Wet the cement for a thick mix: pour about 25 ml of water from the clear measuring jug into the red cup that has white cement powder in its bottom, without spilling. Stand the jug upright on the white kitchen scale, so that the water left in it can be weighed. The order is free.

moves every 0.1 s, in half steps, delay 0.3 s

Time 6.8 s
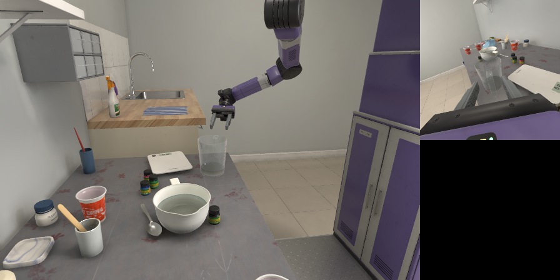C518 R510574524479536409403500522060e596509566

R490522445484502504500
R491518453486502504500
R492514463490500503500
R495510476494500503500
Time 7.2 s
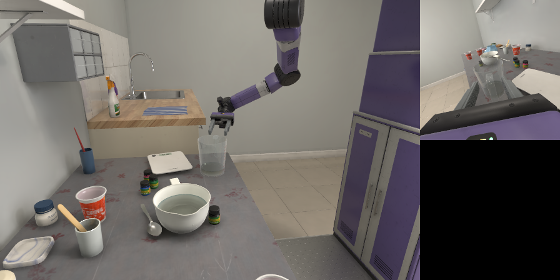C518 R508579514478525406403500523060e593519560

R496504484496500500500
R499500492498500500500
hold
hold
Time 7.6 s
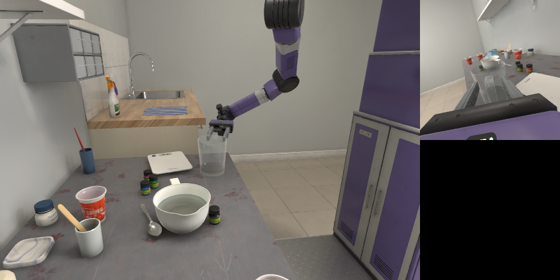C518 R506582507477518404403500523060e591523556

hold
hold
hold
R500500498
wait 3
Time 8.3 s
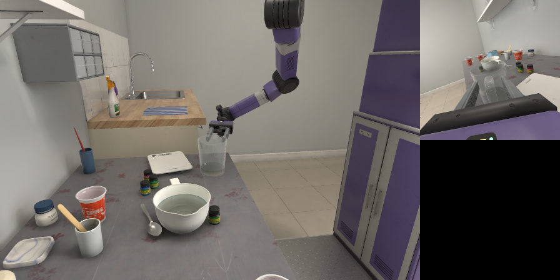C518 R506583506477517404403500523060e591523556

R500498498500500500460
R500498498500500500460
R500498500500500500460
R500498500500500500460
R502498500500500500463
hold
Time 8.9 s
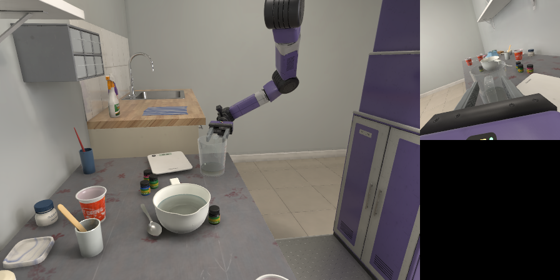C518 R506583506477517404403500523047e591523556

hold
R500498498
R500494498
R501484494
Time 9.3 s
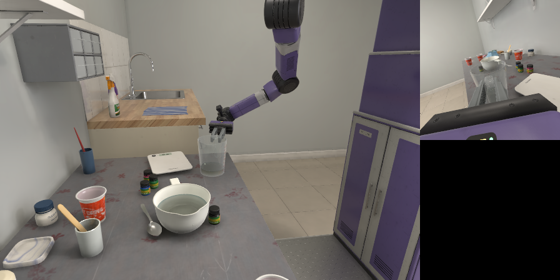C518 R506583506477518404403500523022e591523556

R501470490
R500454486498498500500
R500438482498496500500
R501422478
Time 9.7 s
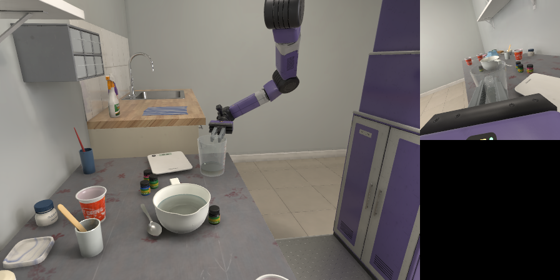C518 R506580505477518404403500523022e592522557

R502412468498496502500
R503406453498494502500
R500414434500492500500e507482511
R502434413502488500500
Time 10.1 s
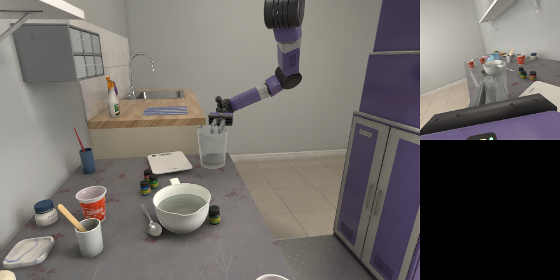C518 R506567501479519404402500521022e597516560

R505458399504486502500
R506476393504486502500
R505486389506486501500
R505490387506486501500e436520505
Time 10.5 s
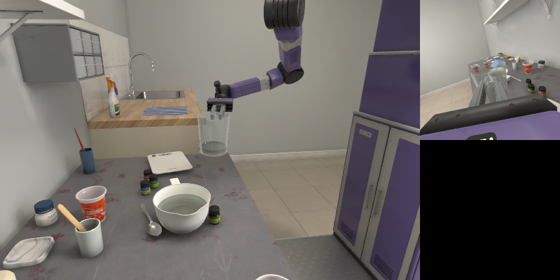C518 R506552485487522403401499514022e595512564

R503490387506486501500e426524500
R505492387506486501500e413526498
R505492387506486501500e401526493
R503492389506486501500e392528484
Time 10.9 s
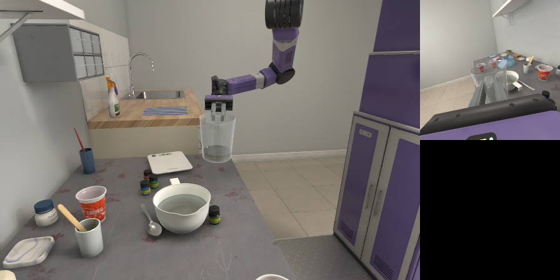C518 R507549461497528404400498503022e581515566

R503490389508486501500e384530471
R505490387508486501500e382536455
R503490387506486501500e386540438
R503490387506486499500e393542424
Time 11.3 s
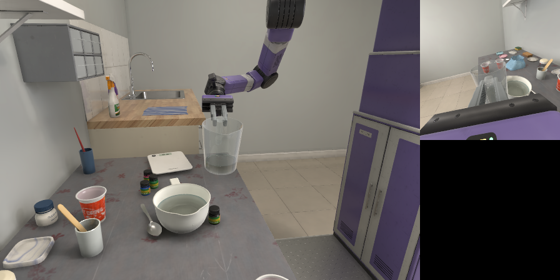C518 R508548437507534406400497492022e557520563

R503492387506486499500e399542409
R503492387506486501500e408538398
R503492389506486501500e415530391
R503492389508488501500e417520387
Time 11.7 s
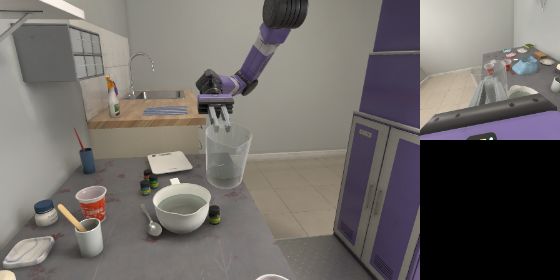C518 R510546413517540410402498480022e533529547

R503496389508488501500e418508385
R504500393510488503500e420494384
R504514397517490504500
R505532403525494507500
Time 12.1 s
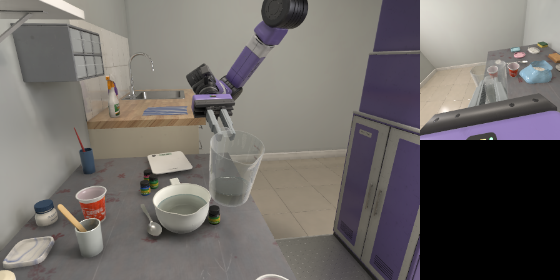C518 R511544389526547416405499470022e513532523

R508544415529496511500
R508554431532498514500
R506552445534500514500
R505540459534502514500
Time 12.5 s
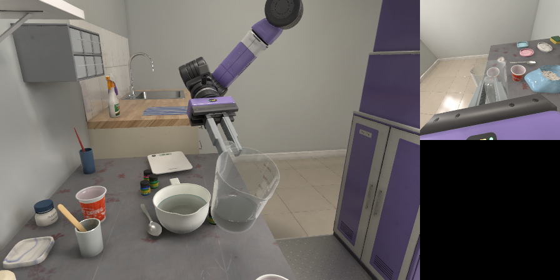C518 R513551365530563428408501462022e497525497

R507522469530502513500
R506508479523500511500
R505498487517500508500
R503496494511500505500
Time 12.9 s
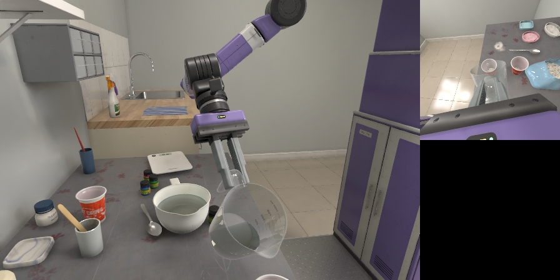C518 R514560355522582447407501462022e489515475

R504496496504500504500
hold
R500494502
R500494504500500500500
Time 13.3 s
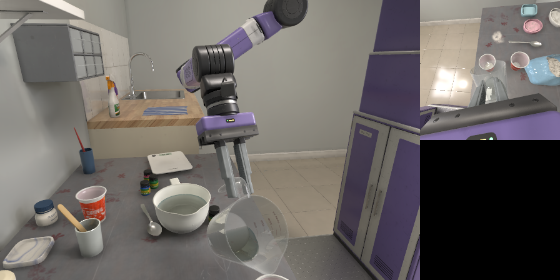C518 R515560353519587455407500462022e488510467

hold
R502496500504500502500
R506496497508500503500
R507494493513500505500
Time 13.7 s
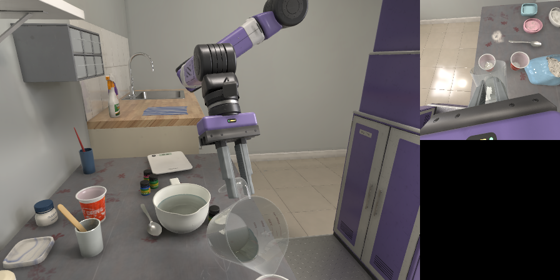C518 R515560353518587455407500462022e488510467

R509492489515500506500
R511490487519500508500
R513490486519500508500
R511488487517500508500
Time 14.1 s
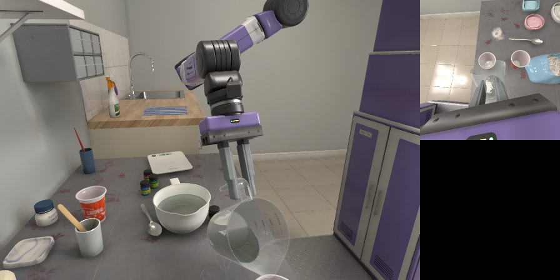C518 R516560351516591462407500462022e488505459

R507488487515500508500
R507486487513500507500
R507486489511500505500
R505488491511500505500
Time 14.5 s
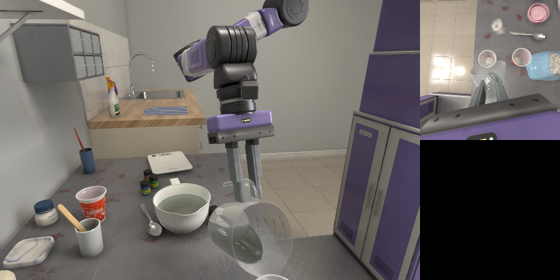C518 R518559348510596475407500462022e490498446

R505490493508500503500
R504490496506500503500
R502492498
R502492500502500502500
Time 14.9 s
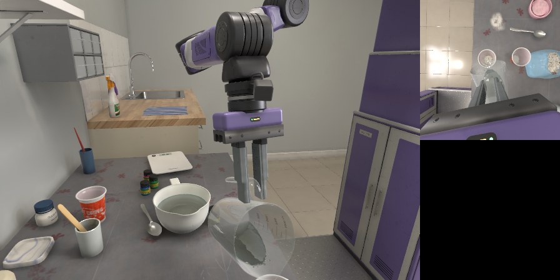C518 R519558345507598484407500462022e493493438

R502494500502500502500
hold
hold
hold
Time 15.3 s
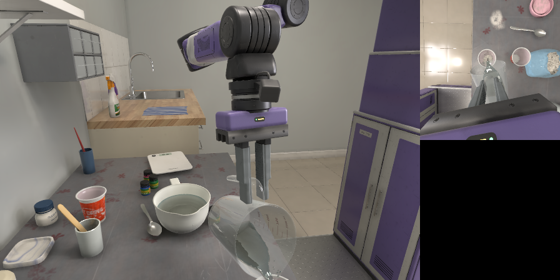C518 R520557344505599486407500462022e494492436

hold
R500494504502500500500
hold
hold
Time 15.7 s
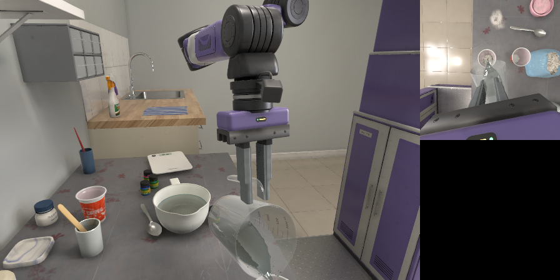C518 R520557344505599487407500462022e494492436

hold
R500496504498500500500
R501496506496500498500
R497500510494500497500
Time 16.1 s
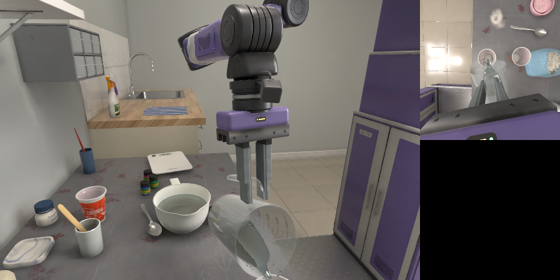C518 R520557344505599487407500462022e494491435

R496504515489500495500
R492508521483500494500
R491508527477500491500e481552581
R489508531473500489500
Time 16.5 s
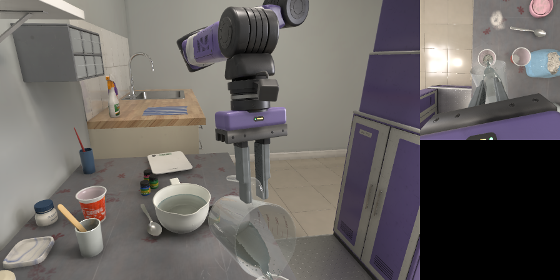C518 R519557345507598483407500462022e492494441

R490504533470500487500
R490500533470500485500
R491498531468500486500
R493494525470500487500
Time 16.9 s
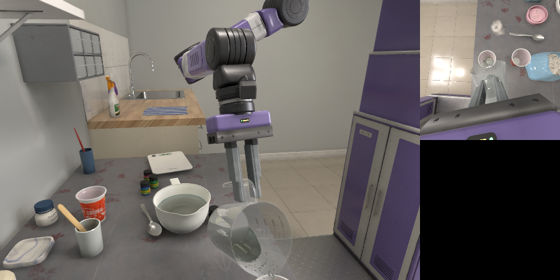C518 R517560351514592464407499462022e488507461

R494492521473500489500
R494490517479500490500
R497488512485500494500
R499490508490500497500
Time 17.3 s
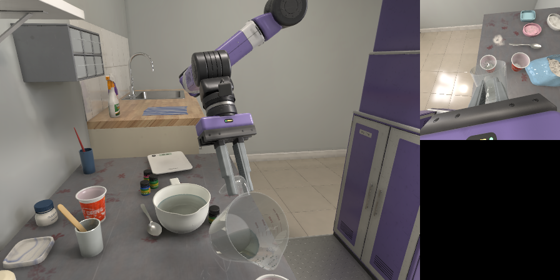C518 R515560356523580444407500462022e492519480

R500492504
R500494502498500498500
hold
hold
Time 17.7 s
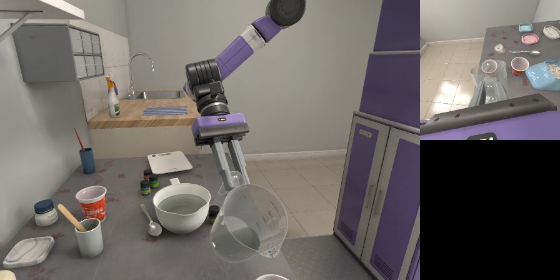C518 R514559358526572436407500463022e494522487

R500496502
hold
hold
hold
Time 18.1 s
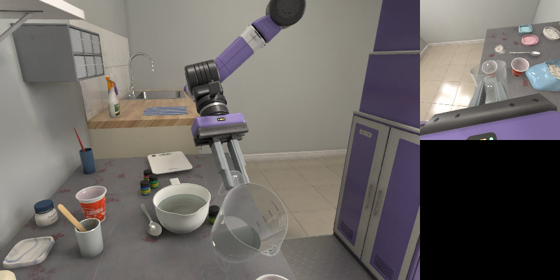C518 R514559358526572435407500463022e494522487

hold
hold
hold
hold
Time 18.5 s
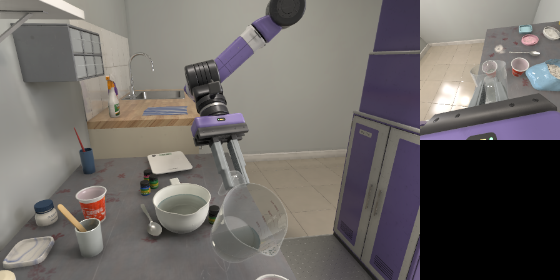C518 R514559358526572436407500462022e494522487

hold
hold
hold
hold
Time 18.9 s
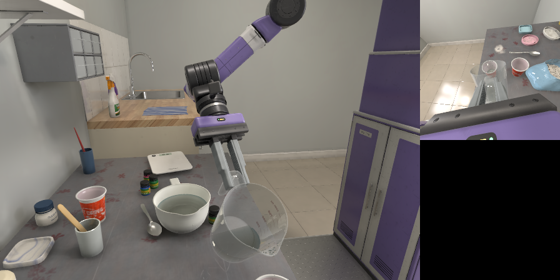C518 R514559358526572436407500462022e494522487

hold
hold
hold
hold
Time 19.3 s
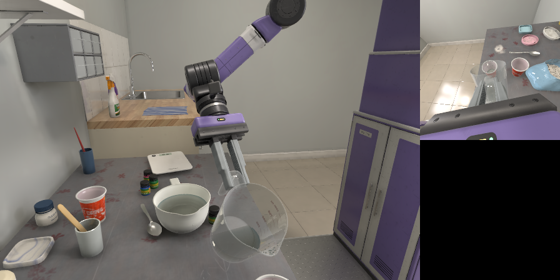C518 R514559358526572436407500462022e494522487

hold
hold
hold
hold
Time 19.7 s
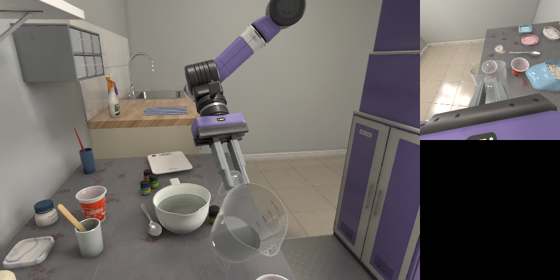C518 R514559358526572436407500462022e494522487

hold
hold
hold
hold
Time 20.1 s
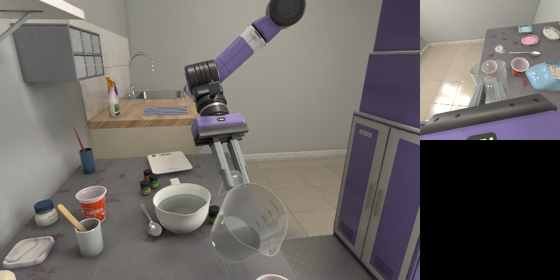C518 R514559358526572436407500462022e494522487

hold
hold
hold
R499490506496500498500
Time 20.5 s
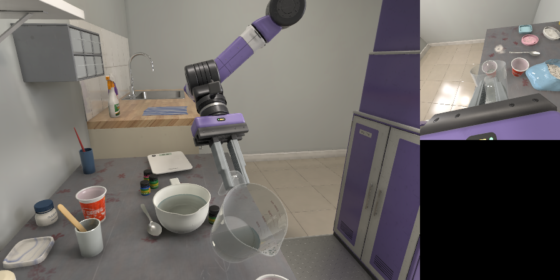C518 R514559358526572436407500462022e494522487

R497482512492500497500
R492470521487500495500
R489460531481500494500
R486452550477502491500
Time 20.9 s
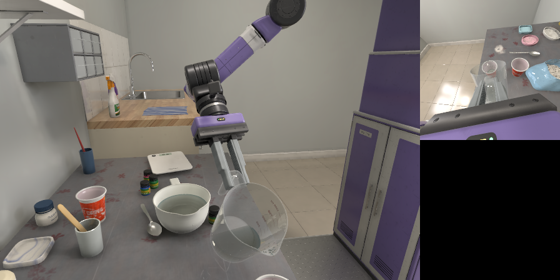C518 R513558359527570434407500463022e495523489

R479450567473506491500
R473456584475512493500
R472468594479518494500
R471484600484522498500
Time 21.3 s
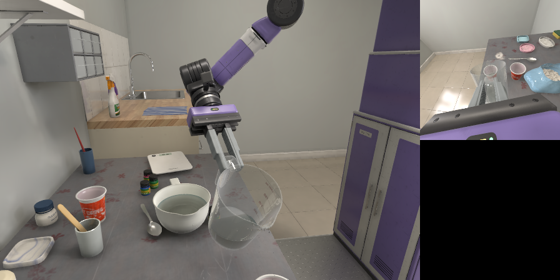C518 R510550368529559424407500464022e502528505

R473494602488524499500
R474502604492524501500
R472504606492526501500e595494596
R472506606492526501500e599484591
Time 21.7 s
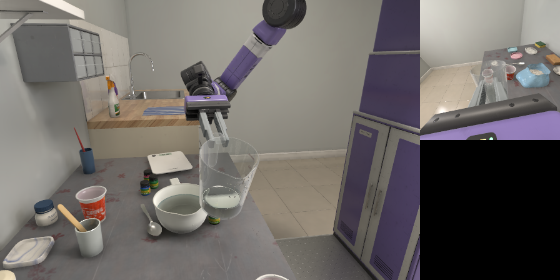C518 R504545388518546413402497478022e521534528

R472506606492526501500e597472588
R472506606492526501500e594464582
R472506606492526501500e593460572
R472504606492526503500e594456562
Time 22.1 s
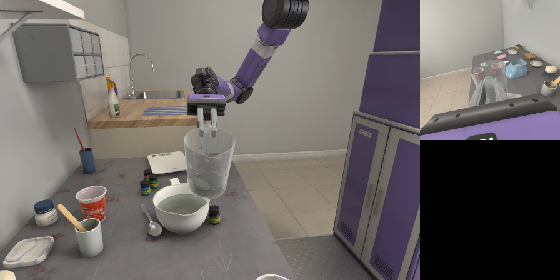C518 R497546411499540408400495499022e542531549

R472504606492526503500e592456550
R472504606492528501500e593462536
R472504606492528501500e595472519
R472504606492526501500e597484501
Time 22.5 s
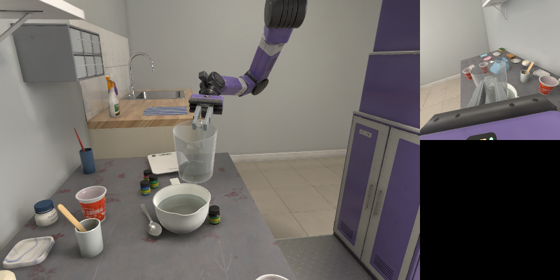C518 R491547434480535408402494519022e562522562

R470504606492526503500e595494485
R470504604492526503500e590504474
R472504606492528503500e581510467
R472502606490528503500e570514462
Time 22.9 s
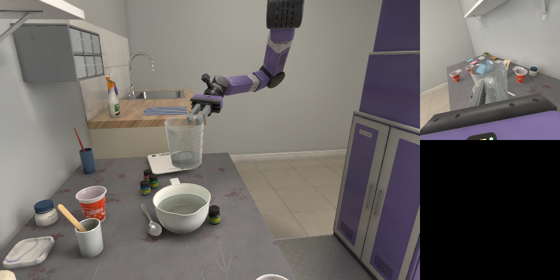C518 R484549457461530413408495539022e583517564

R472502606490526503500e558516459
R472504608492526503500e546518461
R470506608492528503500e536520462
R472518604492526501500e524526459
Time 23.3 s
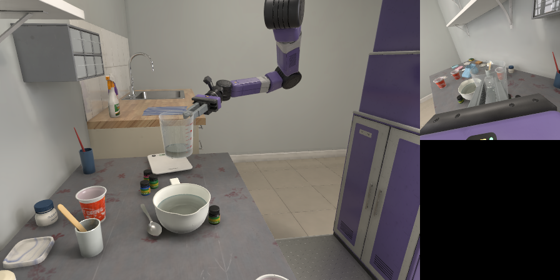C518 R478550481444524421418497557022e598519556

R475534595492524501500e511532456
R480556573494520503500e501538456
R485572548496514502500e491542457
R489574527498510500500
